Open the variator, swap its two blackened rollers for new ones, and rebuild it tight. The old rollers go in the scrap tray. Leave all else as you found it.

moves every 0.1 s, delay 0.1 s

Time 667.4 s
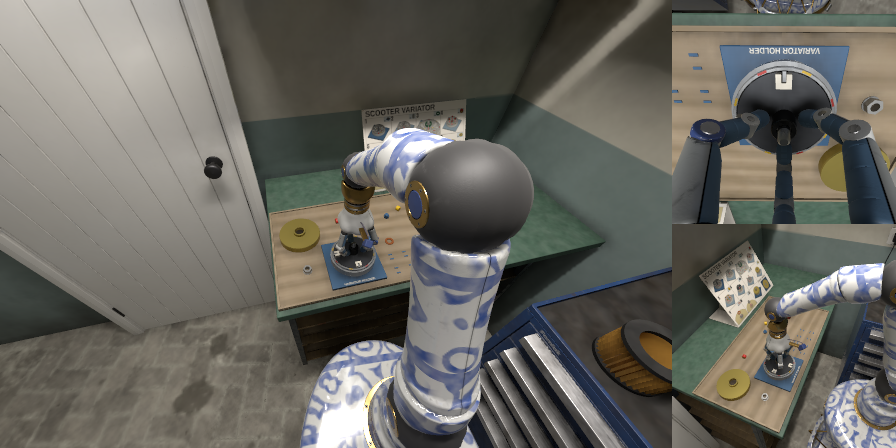C546 R508640361500600500404500527036t500474646i522513647m478513647e524537292 E492547

hold
hold
Rt500505500i496497500m504497500
hold
Rt500505500i495497500m505497500
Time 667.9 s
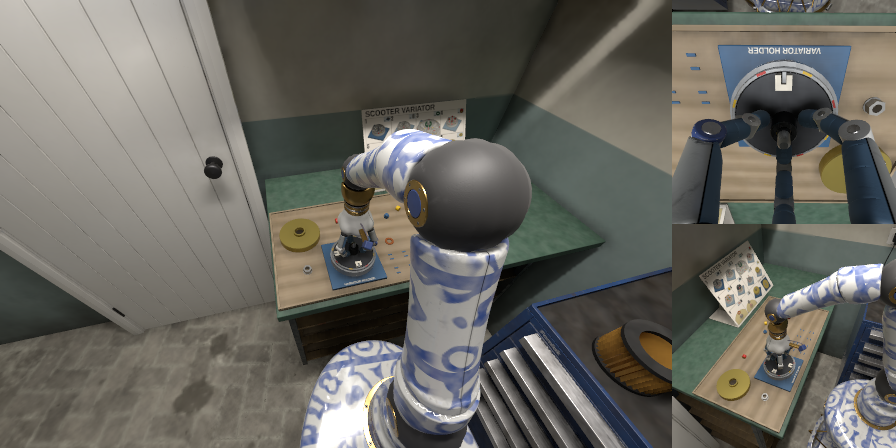C546 R508641361500600500404500527032t500476646i521512647m479512647e524537292 E492547

Rt500505500i495498500m505497500
Rt500505500i495498500m505497500
Rt500503499i496498498m504498498
Rt500509495i487492492m514492492
Rt500516491i479487486m522488486
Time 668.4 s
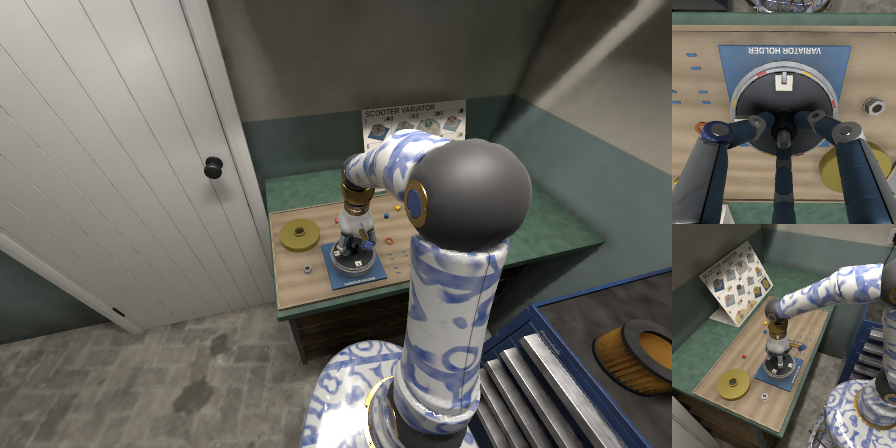C546 R508641361500600500404500527025t500480647i518510647m482510648e524537292 E492547

Rt500519490i476486485m524486484
Ri477487486m523487485
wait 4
R500498500
hold
hold
hold
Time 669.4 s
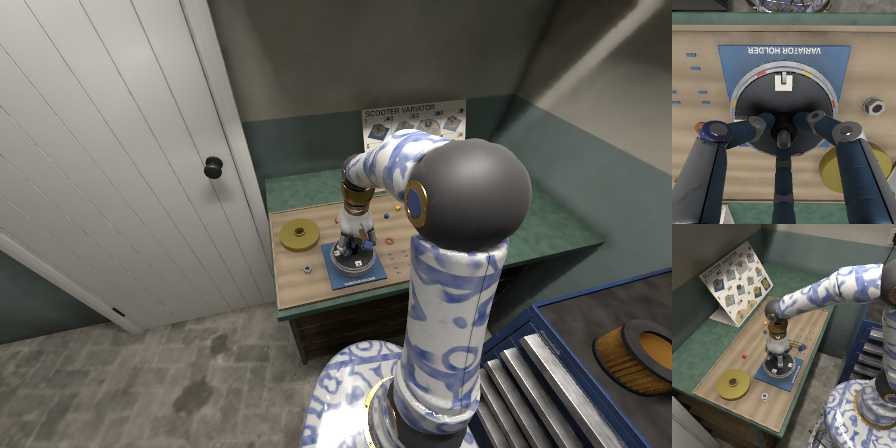C546 R508641361500600500404500527022t500481646i516509646m483509646e524537292 E492547

R500496500
R500493500
R500492500
R500491500
R500483500
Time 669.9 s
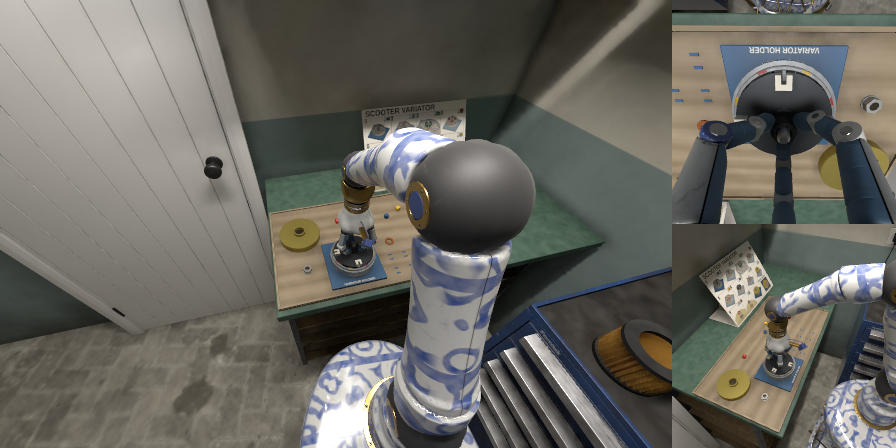C546 R508639361500600500404500527022t500481646i516509646m483509646e524537291 E492547

R500476500
R499473501
R496474503
R486479508
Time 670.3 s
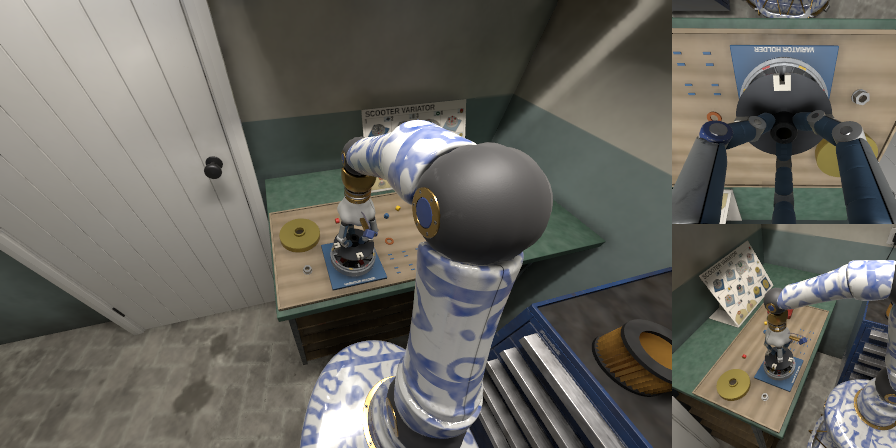C546 R507630361500600500404500527022t500481646i517509646m484509646e525536288 E492547

R476485514
R471493518
R470499519
R470503518
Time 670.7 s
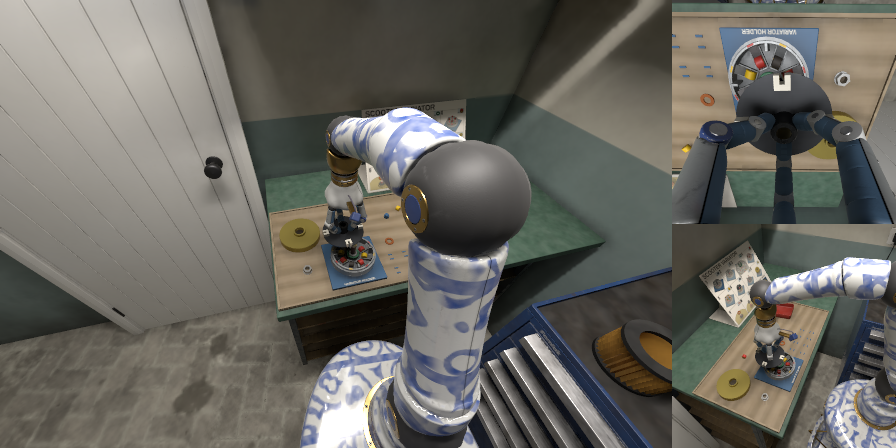C546 R498623366500600500404500527022t500481646i517509646m484509646e522537292 E492547

R469505518
R469507518
R470509518
R472511517
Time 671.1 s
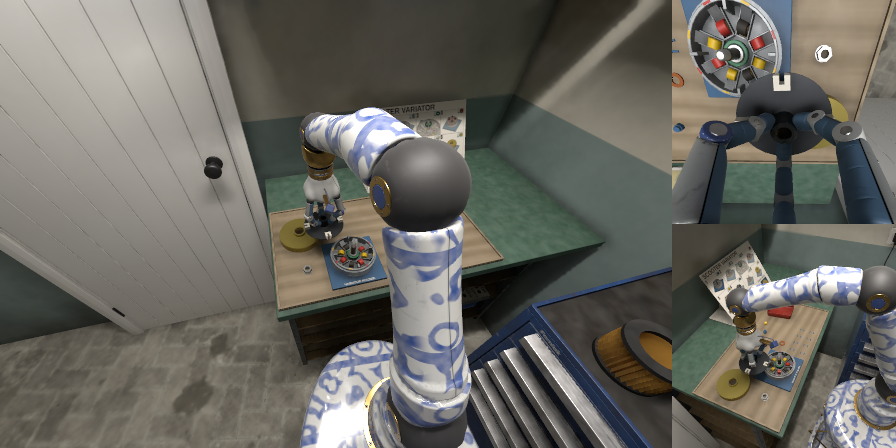C546 R485626374500600499404500527022t500481646i517509646m484509646e516542302 E492547

R472513517
R473515516
R475518514
R481521511
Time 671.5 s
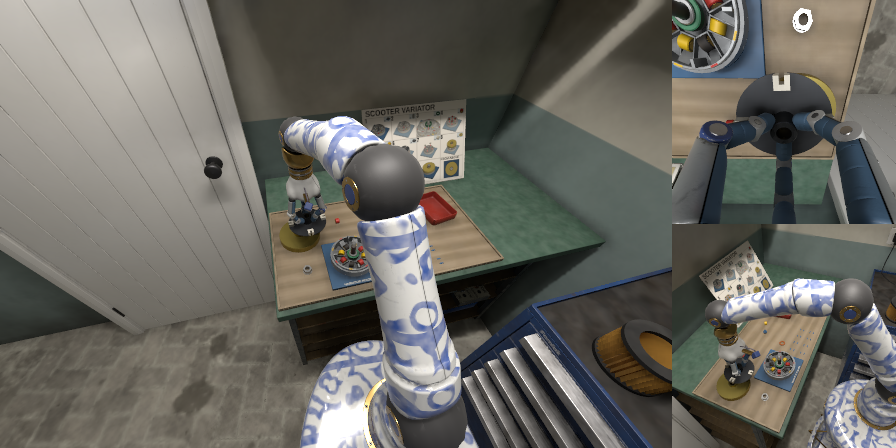C546 R472632382500600499404500527022t500481646i517509646m484509646e510550312 E492547

R486523508
R493519504
R498515501
R501510500
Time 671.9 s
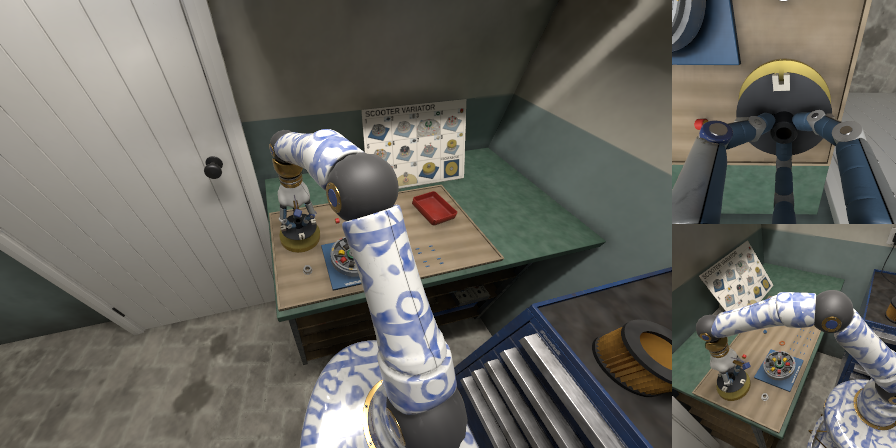C546 R466642385500600499404500527022t500481646i517509646m484509646e505556318 E492547

R501506499
hold
R500500500
R500499500
